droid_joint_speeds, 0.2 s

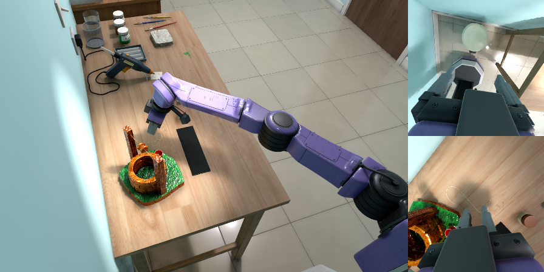R joints 93 64 92 26 61 90 150, 520 -757 74, 25 -17 -95, -56 -83 0, 26. L joints 141 -9 45 70 6 -91 73, 499 -54 192, 0 0 -100, 0 -100 0, 94. Torso joints 582. Camera 616 -86 881, -25 -57 -79, -94 33 5

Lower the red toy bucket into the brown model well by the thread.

[-0.36, 0.02, 0.12, 0.00, 0.32, -0.33, -0.02, 0.72, 0.01, 0.01, 0.00, 0.02, 0.00, 0.01, 0.00, 0.00, 0.000]
